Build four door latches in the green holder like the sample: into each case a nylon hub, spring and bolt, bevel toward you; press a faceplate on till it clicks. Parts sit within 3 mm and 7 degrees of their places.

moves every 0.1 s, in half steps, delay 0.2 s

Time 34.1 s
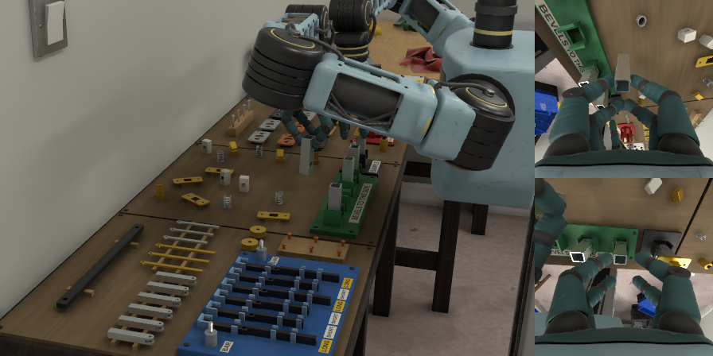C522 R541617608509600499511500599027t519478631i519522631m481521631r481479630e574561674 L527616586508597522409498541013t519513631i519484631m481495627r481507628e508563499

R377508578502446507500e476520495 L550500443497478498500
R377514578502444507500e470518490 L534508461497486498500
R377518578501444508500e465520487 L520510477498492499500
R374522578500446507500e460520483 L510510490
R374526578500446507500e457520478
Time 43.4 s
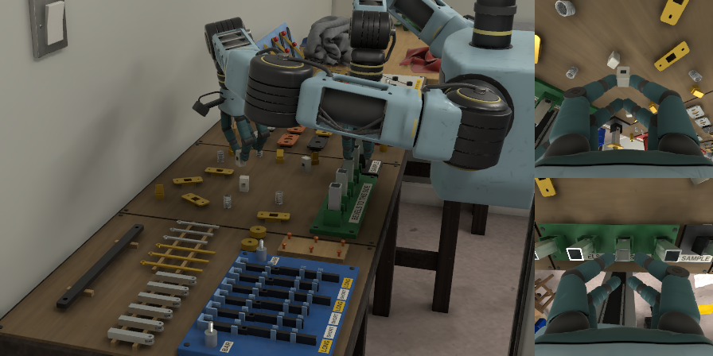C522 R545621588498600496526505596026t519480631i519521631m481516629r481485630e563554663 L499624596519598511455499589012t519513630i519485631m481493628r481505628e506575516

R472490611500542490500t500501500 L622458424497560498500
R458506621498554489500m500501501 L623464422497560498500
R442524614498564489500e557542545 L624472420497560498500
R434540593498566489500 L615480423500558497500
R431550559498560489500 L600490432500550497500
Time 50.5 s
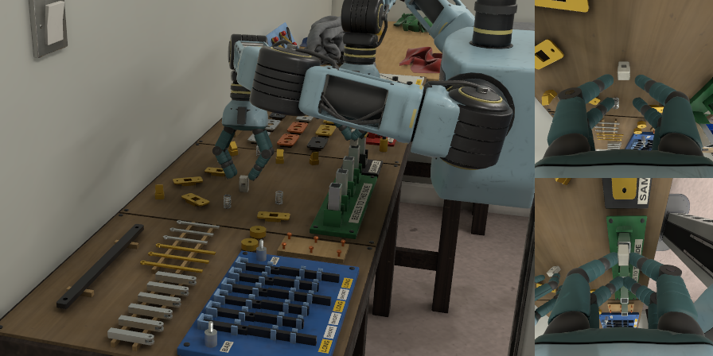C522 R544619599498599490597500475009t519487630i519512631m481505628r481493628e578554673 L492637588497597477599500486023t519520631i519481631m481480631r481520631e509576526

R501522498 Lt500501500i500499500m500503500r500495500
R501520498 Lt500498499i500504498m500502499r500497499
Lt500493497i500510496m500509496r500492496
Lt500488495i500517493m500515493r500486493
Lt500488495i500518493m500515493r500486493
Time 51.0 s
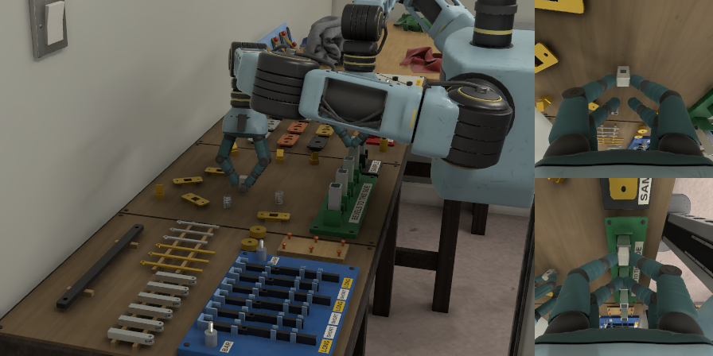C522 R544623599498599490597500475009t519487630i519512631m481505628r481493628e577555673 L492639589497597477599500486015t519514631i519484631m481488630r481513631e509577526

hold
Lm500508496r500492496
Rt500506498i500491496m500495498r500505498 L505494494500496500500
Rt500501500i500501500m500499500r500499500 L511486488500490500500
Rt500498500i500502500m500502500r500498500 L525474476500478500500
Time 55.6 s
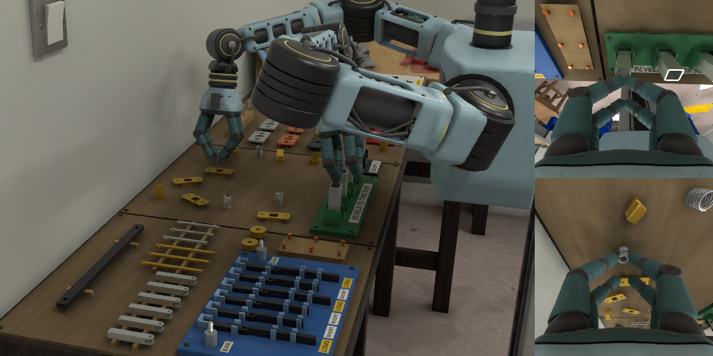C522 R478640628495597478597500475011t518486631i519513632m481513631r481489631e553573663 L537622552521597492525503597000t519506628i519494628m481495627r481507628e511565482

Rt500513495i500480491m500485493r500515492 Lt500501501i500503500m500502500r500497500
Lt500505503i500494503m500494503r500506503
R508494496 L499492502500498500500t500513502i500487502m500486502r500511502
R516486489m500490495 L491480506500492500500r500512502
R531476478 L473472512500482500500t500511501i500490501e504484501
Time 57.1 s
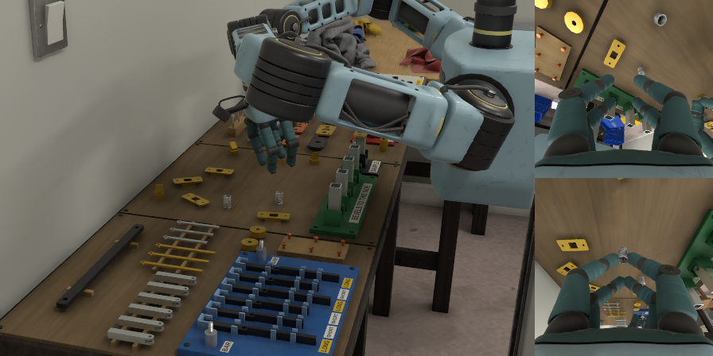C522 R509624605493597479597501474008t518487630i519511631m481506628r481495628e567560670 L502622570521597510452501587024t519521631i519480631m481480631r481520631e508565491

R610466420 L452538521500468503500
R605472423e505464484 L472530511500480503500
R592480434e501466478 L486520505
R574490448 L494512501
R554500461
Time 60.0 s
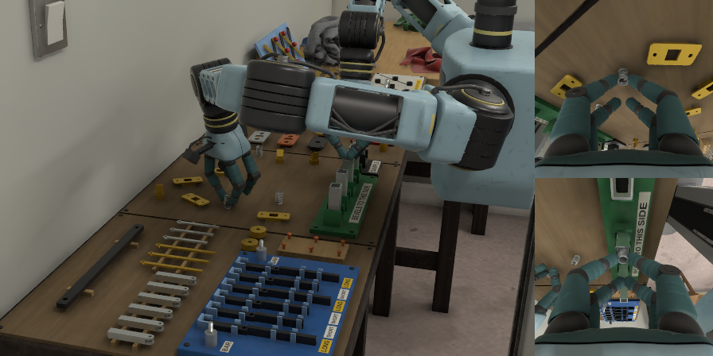C522 R540623582495597478597500475008t518487630i519511631m481506628r481495628e567552665 L488640576516597516429500571009t519511631i519486632m481491630r481508630e506573496

Rt500506498i500491497m500495498r500505498 Lt500488495i500519491r500489495
Rt500501500i500501500m500501500r500501500
Rt500498500i500502500m500502500r500498500
Rt500496500i500504500m500504500r500496500
Rt500494500i500506500m500507501r500492501
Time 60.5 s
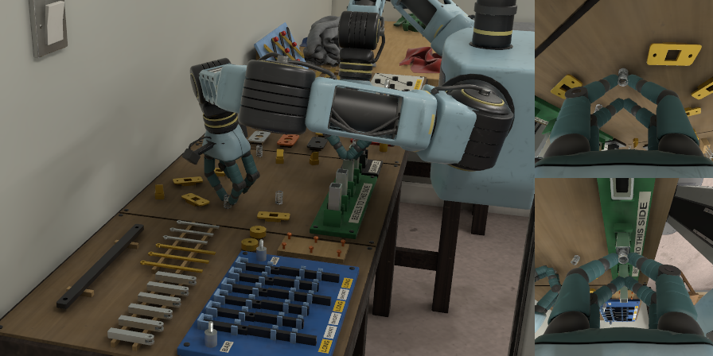C522 R540623582495597478597500475009t518487631i519512631m481507629r481495628e567552665 L488640576516597516429500571008t519511631i519487631m481494628r481505628e506573496

Rt500494500i500506499m500508501r500490501
Rt500498500i500504500m500507502r500491502
Rm500505501
Rr500496501 L507494500500498500500
Rm500502501 L516484499500496500500
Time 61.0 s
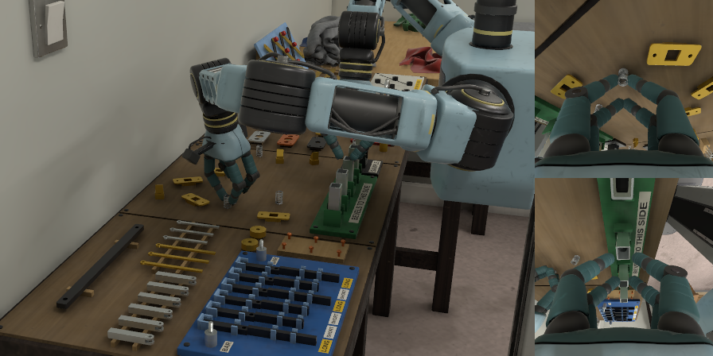C522 R540623582495597478597500475023t518480631i519519631m481516630r481484630e567552665 L488640576516597516429500571008t519511631i519487631m481494628r481505628e506573496

R500492503500496500500r500498501 L533472499500490500500
R496480509500490500500 L554460498500484500500
R489474522500476500500m500501500 L577448497500478500500
R480474537500458500500 L598440496500472500500e518450469
R468478553500440500500t500499501i500501500m500501500r500499500 L611436495500468500500e522444474
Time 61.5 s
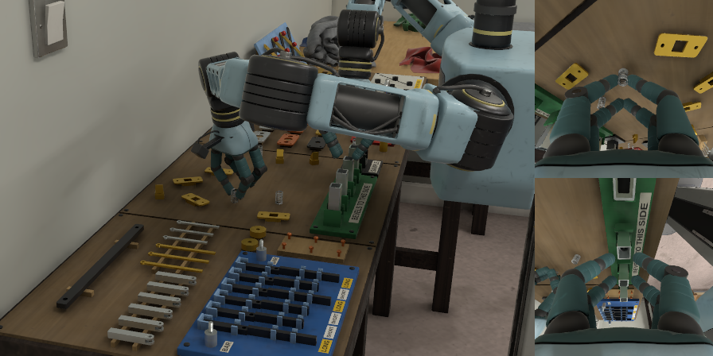C522 R539621583496597478598500478022t518481631i519519631m481519631r481481631e568553666 L494635576514597517425500566008t519511631i519487631m481494628r481505628e507569493

R460486570500426500500m500501500 L618438496501466498500e524444478
R453494580502416501500t500499500 L621442495500464497500
R451502586502412501500 L622446496500464497500
R449506589502410501500 L616454494500464497500
R449510592502408501500e492528507 L604464495500470497500
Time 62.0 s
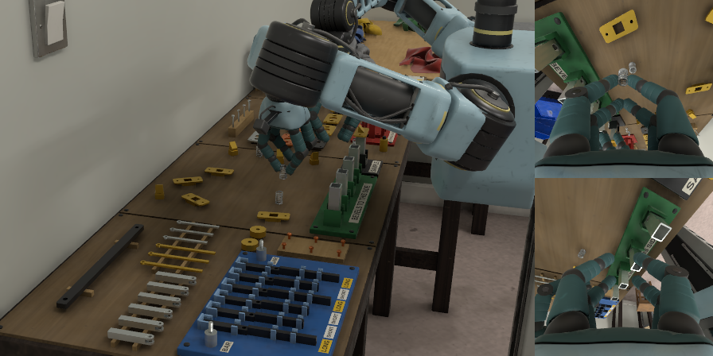C522 R532617596506597478596500526024t518480631i519520632m481520631r481480631e570561672 L517622575509597521411499546008t519511631i519487631m481494628r481505628e512557488

R448514593502408501500e489522502 L584480495500476497500
R446516592502408501500 L561494495500482497500
R446520592502410501500 L540504497
R444522593502410501500 L521508498500494500500
R442526594502410501500
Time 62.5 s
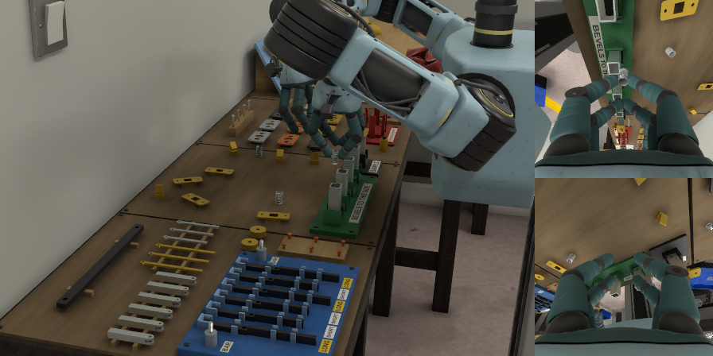C522 R521620616519597486559500581024t518480631i519520632m481520631r481480631e568567673 L536617574506597522404499527008t519511631i519487631m481494628r481505628e516549489

R442530594502408501500
R446532587502414501500
R451532576503426502500e480510487
R461530559503444502500
R473528542503460502500
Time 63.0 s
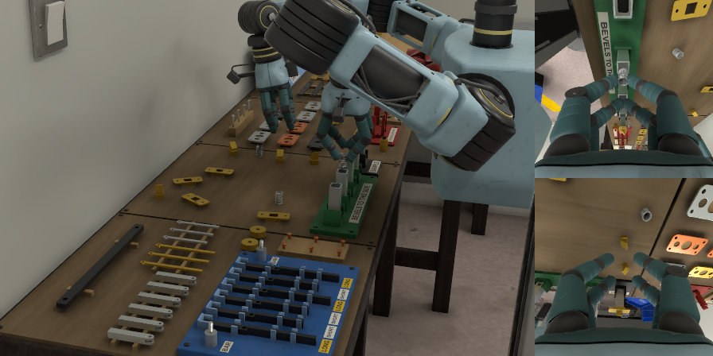C522 R509626636523597499498501600024t518480631i519520632m481520631r481480631e563571671 L537618574505597522403499526008t519511631i519487631m481494628r481505628e516549490

R484522525502474501500
R492516511502486501500
R498510503
R500504500
hold
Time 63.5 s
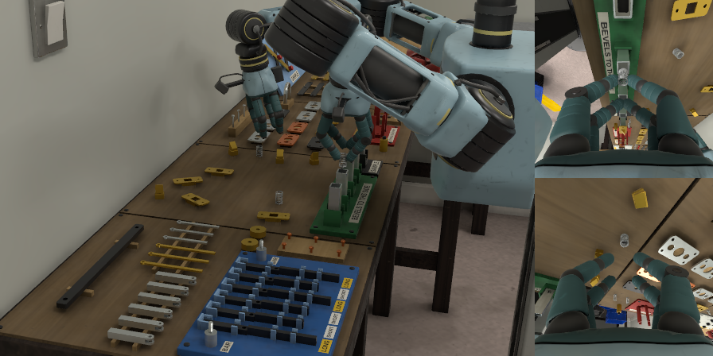C522 R504631644522597506474500597024t518480631i519520632m481520631r481480631e562573670 L537618574505597522403499526008t519511631i519487631m481494628r481505628e516549490

hold
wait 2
R502514497 L501504498
R502528497 L501510498
R502536497 L501512498
R501536498t500505500i500494500m500495500r500505500 L501510498
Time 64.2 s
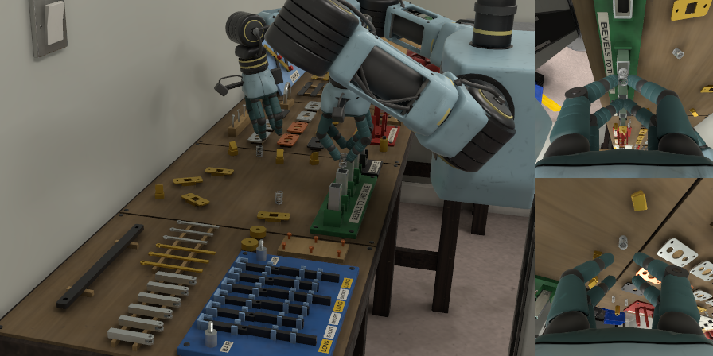C522 R504633644522597506474500597024t518480631i519520632m481520631r481480631e562574671 L537618574505597522403499526008t519511631i519487631m481494628r481505628e516549490

R501528498 L501508498500500500500t500489496i500520490
R501522498i500494500m500495500r500505500 L504508498
Rt500505500i500494500m500495500r500505500 L504512498
Rt500505500i500495500m500495500r500505500 L504514498
Rm500495500r500505500 L501512498
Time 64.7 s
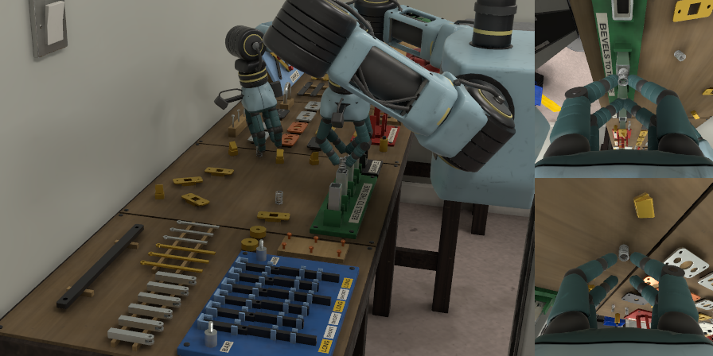C522 R503639644522597506474500597015t518484631i519515632m481516631r481484631e561576671 L537620574505597522403500526008t519511631i519487631m481494628r481505628e515550490

R503500500t501503499i500493497m500495498r500505498
Rt501506497i500485493m500490495r500511495
Rt500510495i500480490m500485492r500515492
Ri500482491
Rt500512495i500481492m500488495r500511495
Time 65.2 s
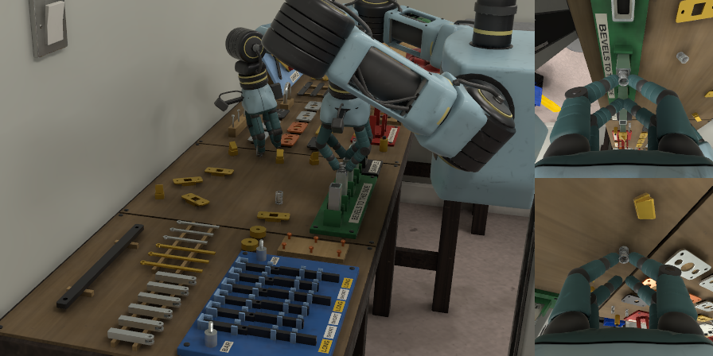C522 R503640644522597506474500597009t519487631i519512631m481507629r481493629e561576671 L537623574505597522403500526008t519511631i519487631m481494628r481505628e515551491

R501492498m500489495r500511495 Lt500494498i500510496m500505498r500494498
R501478498 Lt500499500i500499500m500499500r500499500
R507460488500490500500 Lt500502500i500498500m500498500r500502500
R517446473500472500500 Lt500504500i500496500m500496500r500504500
R533438452500452500500 L498490499t500508500i500494500m500493501r500509501
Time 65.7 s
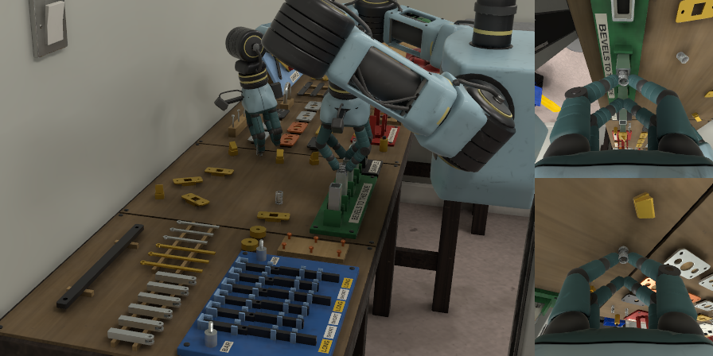C522 R503639644522597506474500597008t519488631i519512631m481506629r481494629e561576671 L537623574505597522403500526009t519512632i519486631m481493629r481506629e515551491

R552436437500438500500 L494476501t500507499m500492501r500510501
R568438426500432500500e513468502 L475470506t500504500i500498500m500492502r500509502
R580442423500430500500e514466501 L446474515
R590450422498432499500 L416494525i500500499m500495501r500504501
R597458423500436497500 L395522531i500499500r500503501
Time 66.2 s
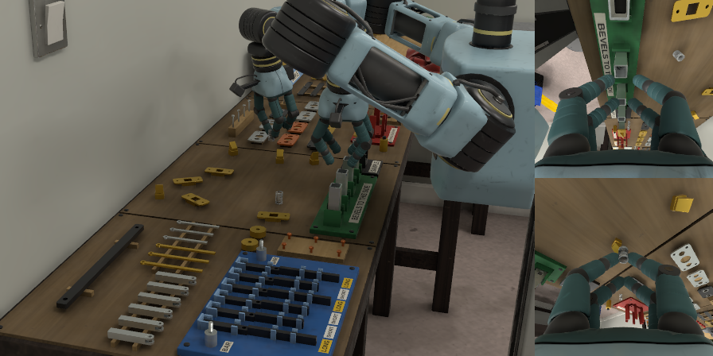C522 R511627634518598513444499583008t519488630i519512632m481506629r481494629e564570671 L536620575505597522403500526023t519520631i519480631m481485630r481515630e515550490

R605464423500440497500 L392544532i500499500e478534526
R609470424500444497500 L407556528
R607478430500450497500 L431554519r500501500
R595486439500458497500i501481491e496478489 L457546511
R576496452500468497500 L476534505
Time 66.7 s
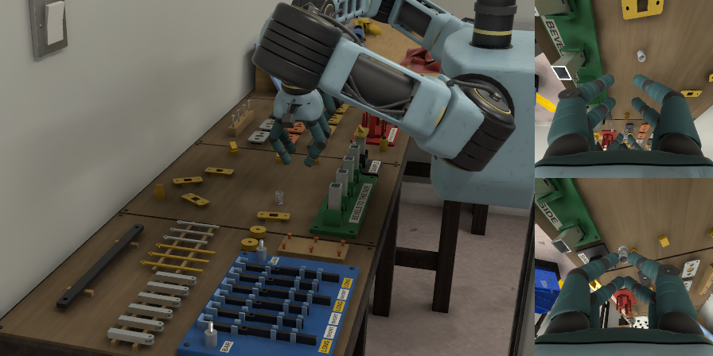C522 R533617617509597521411499545008t519488630i519512632m481506629r481494629e566564671 L514625581507597521403501526024t519520632i519480631m481480631r481519631e511557495

R556504465500478497500 L490524503
R537510477500486497500i501481491
R522510487i501481491
R510508493498498499500i501481491
Ri501481491 L501500498
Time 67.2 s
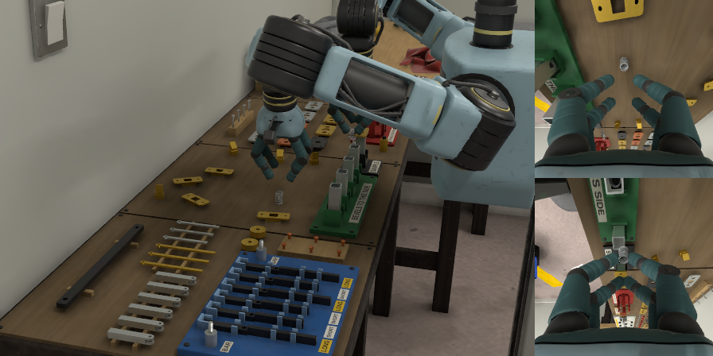C522 R546617609505597522404499526008t519488630i519512632m481506629r481494629e565561669 L510631583506597522403500526024t519520632i519480631m481480631r481520631e509560496

Ri501480490
Ri501480490
Ri502480490
Ri502480491
Ri502480491
Ri502480490
Ri502480490
Ri502480490
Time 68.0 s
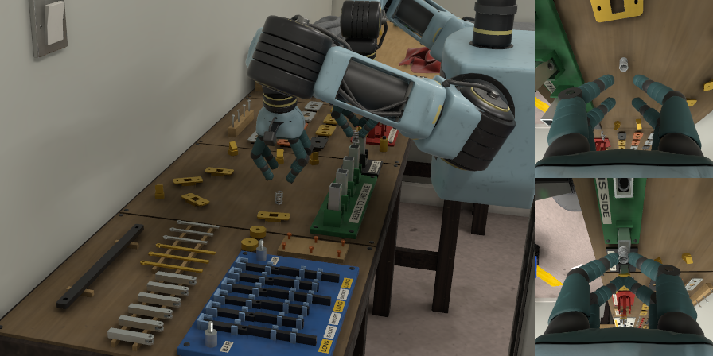C522 R547618608506597522403500526008t519488630i519512632m481506629r481494629e565562669 L510631583505597522403500526024t519520632i519480631m481480631r481520631e509560496

Ri502480490
Ri502480490
Ri502480490 L503502500
R501502498i502480490 L503514500
R500508500i502480490 L502528497
R500510500i502480490 L502536497
R502510501i502480490 L502536497t500494499i500505500m500505500r500495500
R503508500i502480490 L501530498
R503508500i502480490 L501522498t500494500r500495500
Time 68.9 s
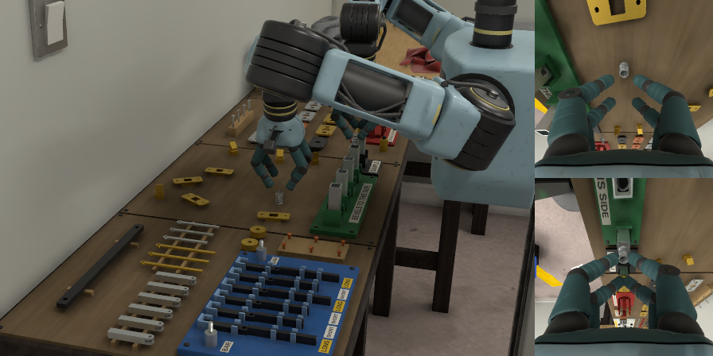C522 R547620608506597522403500526008t519488630i519512632m481506629r481494629e564563669 L510637582505597522403500526022t519519632i519480631m481481631r481519631e509562497

R501512498t499511496i502480490 Lt500495500i500505500m500505500r500495500
R501516498i503480490 L503506500t500496500i500505500m500505500r500495500
Ri503480490 Lt500499500i500502500r500495500
Rt500511496i503480490 Lt500497499i500504499m500503499r500496499
Ri503480490 Lt500493497i500511495m500508496r500491496
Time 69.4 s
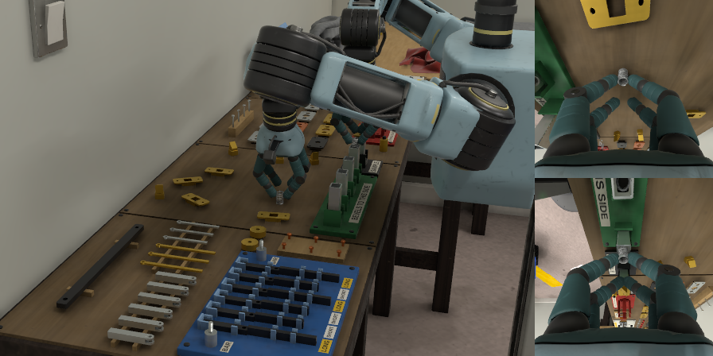C522 R547622608506597522403500526008t518488631i519512632m481506629r481494629e564564669 L510640582505597522403500526011t519512631i519485632m481487631r481513631e508563497

Ri503480490 Lt500488495i500517492m500514493r500486493
Ri503480490 Li500518491m500514493r500486492
Ri503480490 Lt500488495i500518492r500489494
Rt500506498i501490496m500494498r500506498 L501492498
Rt499500500i500501500m500499500r500499500 L501478498
